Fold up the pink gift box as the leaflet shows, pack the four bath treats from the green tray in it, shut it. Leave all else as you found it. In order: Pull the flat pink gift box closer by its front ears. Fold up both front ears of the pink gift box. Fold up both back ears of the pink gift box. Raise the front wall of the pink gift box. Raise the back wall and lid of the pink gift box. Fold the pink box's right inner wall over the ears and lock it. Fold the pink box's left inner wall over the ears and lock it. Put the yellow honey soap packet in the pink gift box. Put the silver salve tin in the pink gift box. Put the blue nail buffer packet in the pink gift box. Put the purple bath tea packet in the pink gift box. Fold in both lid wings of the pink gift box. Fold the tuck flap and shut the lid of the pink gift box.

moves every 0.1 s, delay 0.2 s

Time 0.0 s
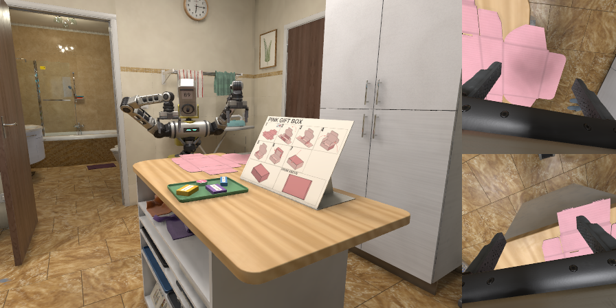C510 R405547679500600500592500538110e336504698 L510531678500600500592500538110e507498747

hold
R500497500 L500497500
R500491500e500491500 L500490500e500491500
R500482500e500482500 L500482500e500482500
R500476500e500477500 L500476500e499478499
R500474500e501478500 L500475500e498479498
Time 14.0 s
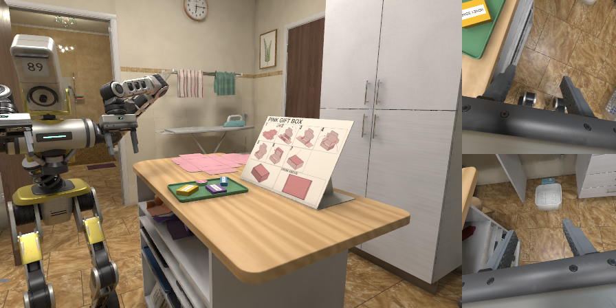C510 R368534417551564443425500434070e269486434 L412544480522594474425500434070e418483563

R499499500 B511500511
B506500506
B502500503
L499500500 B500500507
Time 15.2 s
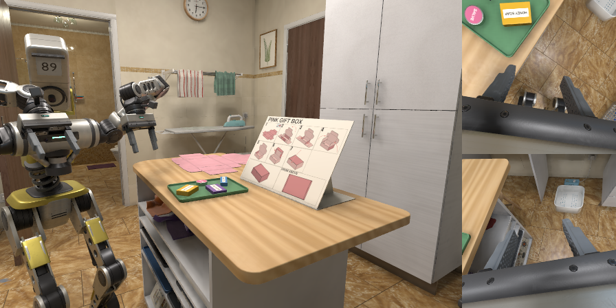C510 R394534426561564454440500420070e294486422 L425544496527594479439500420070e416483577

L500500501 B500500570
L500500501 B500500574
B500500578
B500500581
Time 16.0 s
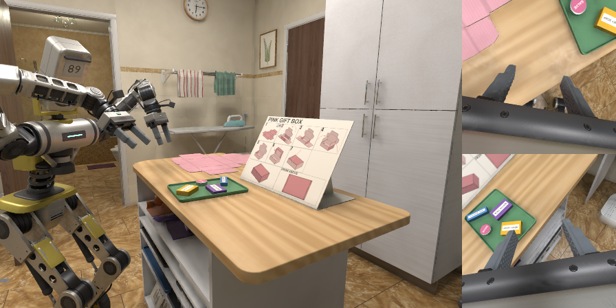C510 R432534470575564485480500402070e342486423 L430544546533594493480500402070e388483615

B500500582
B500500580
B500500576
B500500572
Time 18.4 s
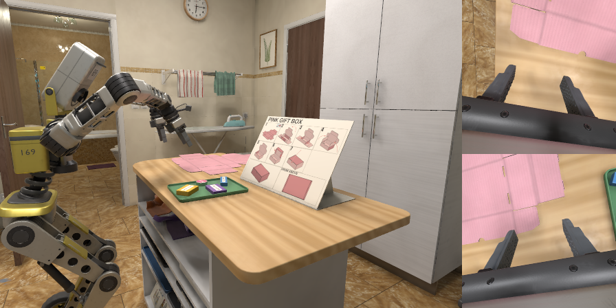C510 R452550563538590521544503410070e414491479 L409555630517598505543497410070e329492644

R510528520491500521500 L522520534495500507500
R509522516494500517500 L518515528496500505500
R507515512496500511500 L513511520498500503500
R504508506498500506500 L507506510499500502500
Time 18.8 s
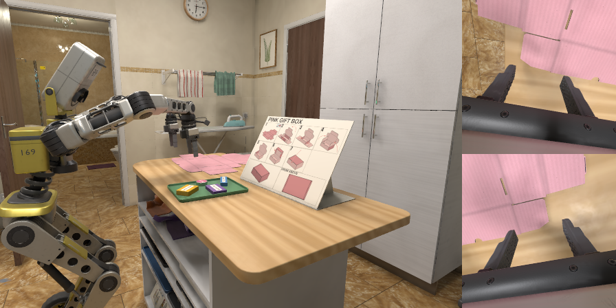C510 R456563573506600508544504410070e420504501 L419564645505600497543495410070e343503643

R502503502499500502500 L503502504
hold
R500499500
hold
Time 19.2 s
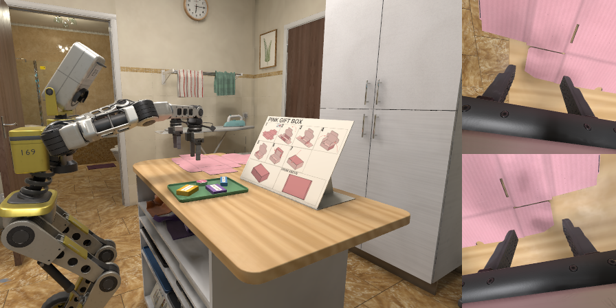C510 R458567575498600505543505410070e420511511 L422567649502600495543494410070e349508641

hold
R500511501 L500511499
R499522502 L501522499
R498528502 L501528499
R499527502 L501527499e502507501
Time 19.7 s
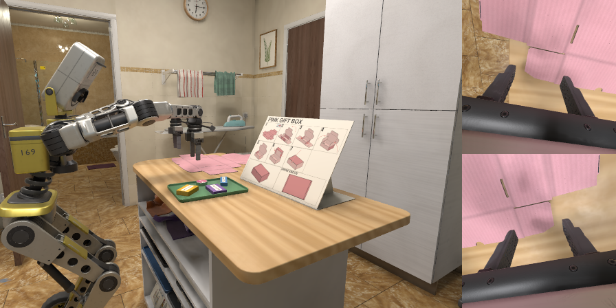C510 R457568575498600505543505410070e420511511 L422568649502600495544495410070e349509641

R499523501 L500522499e502506501
R500518501 L501518499e500509502
R500513500 L500513500e499511504
R500509501 L500509500e499508503
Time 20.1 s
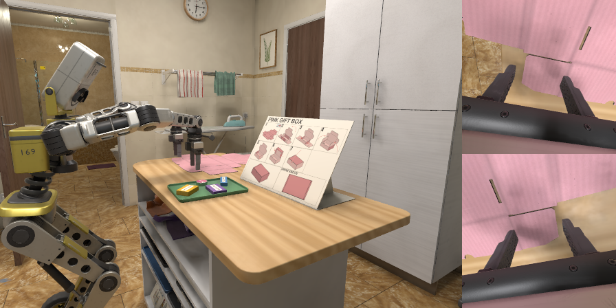C510 R457579576498600504543505410070e421516512 L422579648502600495543495410070e350513642

R500506500 L500506499500501500500e499505502
hold
L500506500
L500506500499500500500
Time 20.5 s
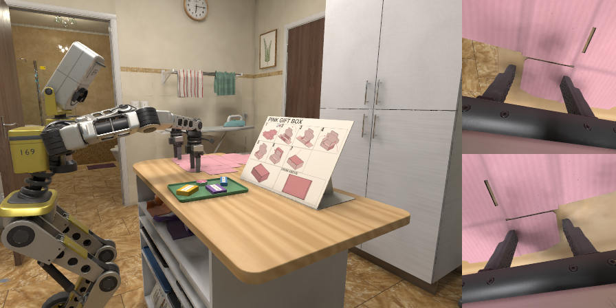C510 R457582576499600504543504410070e422517512 L422582648503600496543495410070e350515643

R499506501
R499503503 L501503498
R498500505 L502500495
R496499507 L503499493
R495499506 L503499491
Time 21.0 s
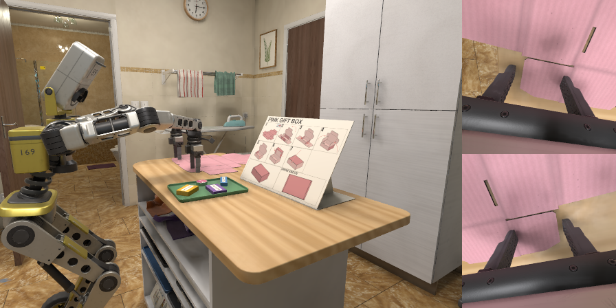C510 R457582576499600504543504410070e421517513 L422582648502600497543496410070e350515643

R491499499 L495499490
R485499491 L487499487
R479499487 L481499483
R476499484 L477500480
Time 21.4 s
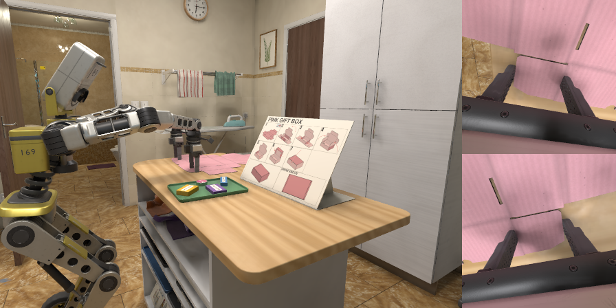C510 R455582577498600504543504410071e421517512 L422582646502600496543495410071e350515643

R472500482e502485473 L473500478
R469499480e500483472 L470500476
R467500478e499485472 L469499474
R467500477e498487473 L469500474499499500500
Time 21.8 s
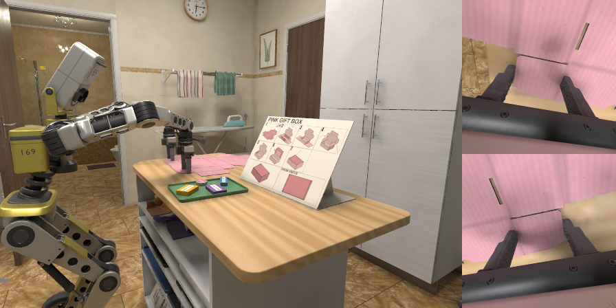C510 R445582570499600504543504410071e423511501 L412582638503600496543496410071e341511648

R468500478 L468500474
R468500479 L469500475e480501509
R470500480 L472500477
R473500482501499501500 L475500479
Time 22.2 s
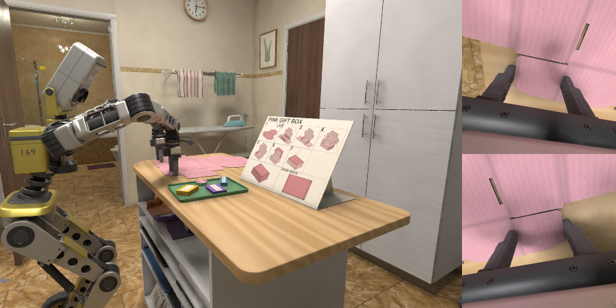C510 R432582560499600504543504410071e422505490 L399582628503600496544496410071e331507651

R477500485 L478500481
R481500488 L483500484
R488500494 L491500491
L497500495
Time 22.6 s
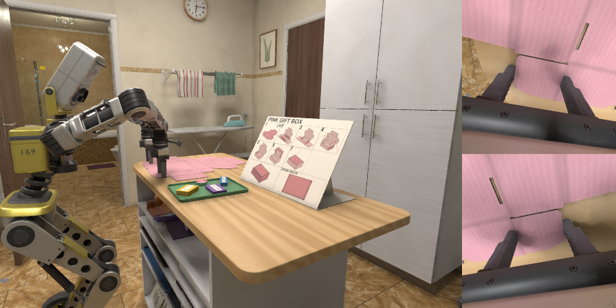C510 R421582552499600505544505410071e421502482 L388582620503600496544496410071e325507654

hold
hold
hold
L501500498
L502499498
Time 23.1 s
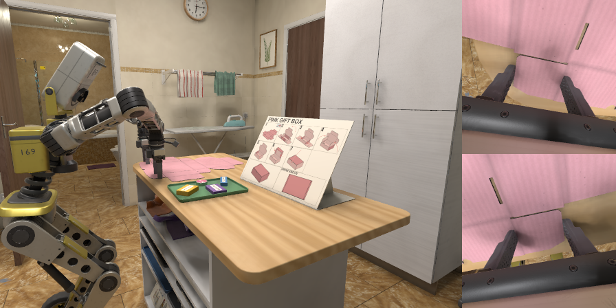C510 R419582550498600504544504410071e421501480 L385582618502600496544496410071e323507654

R499496502501501501500 L503496498
R499490503 L502491498
R498485505 L502485496
R497481506 L503481494
R496480509 L505480491
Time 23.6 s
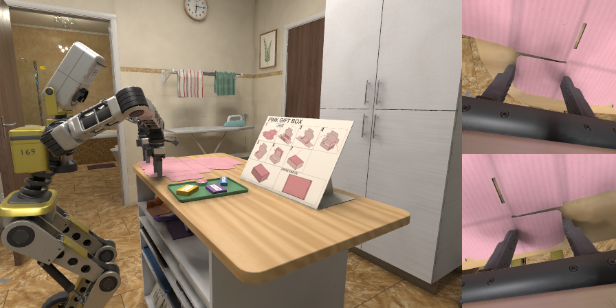C510 R419579550498600504543505410071e420501480 L386579618502600496544496410071e323507654

R494480512 L506480489
R493481515 L508482486
R493484514 L507485487
R500492501503500501500 L501491499497501498500
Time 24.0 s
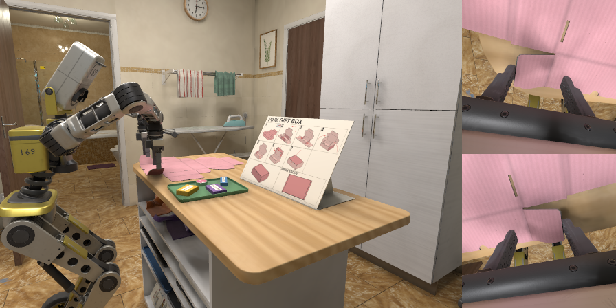C510 R417571553498600504543504410071e419498481 L387571615502600497544496410071e324503652

R507500486504499502500 L494499515495501498500e479507509
R510510480506500503500e501510470 L490510520494500497500
R508519484506500503500 L492520516494500497500
R503523494505500503500 L497524506495500498500
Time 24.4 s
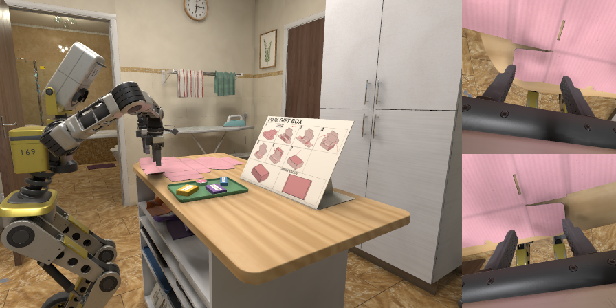C510 R418568551496600508544509410070e418497478 L386568617504600492543491410070e322503653

R499521503505500502500 L502521497495500498500
R496508510505500502500 L505508490496500498500
R494494513505500502495 L506494487495500497495
R494484513507500503500 L506484487492500496500
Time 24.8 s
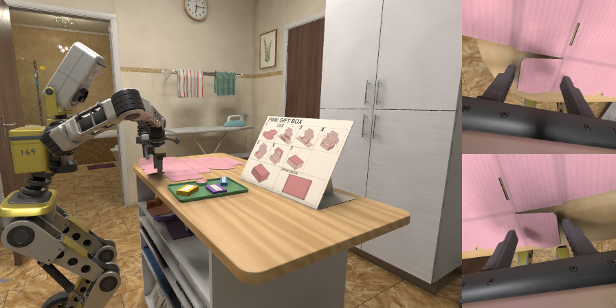C510 R419577550492598516543518411070e420503472 L386577618507598484543482411070e317509656

R492481516512500506489 L508481484488500494493
R493482516515500507500 L508481485486500493500
R492482516514500507495 L508481484486500493495
R490487519509500505500 L509488481491500496500
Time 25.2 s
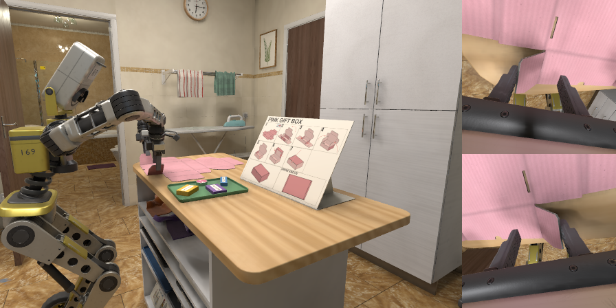C510 R416571555487595528541531414060e420504470 L388571613514595472541469414060e316510657

R490494521504500502495 L510495479496500499495
R490501521 L510501478e517491494
R490505520500500500495 L510505480500500500494
R491511519 L509511481
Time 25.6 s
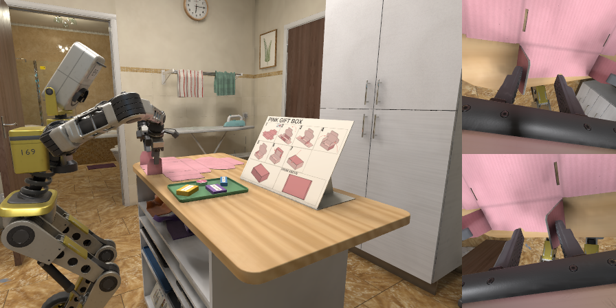C510 R412566564482591538539542419050e421506470 L392566604518591462540458418051e316511657

R492517517 L508517484
R494520512 L505520489
R497518507e502502511 L503518493
R498513504 L502514496
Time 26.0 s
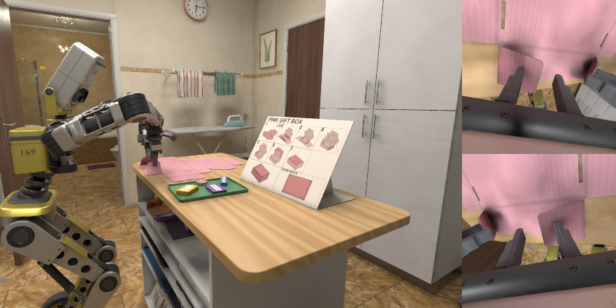C510 R408572571482591538539542418045e422506479 L396572597518591462539458418045e324509654

R499509502 L501509498
L500505499
R500502500
hold
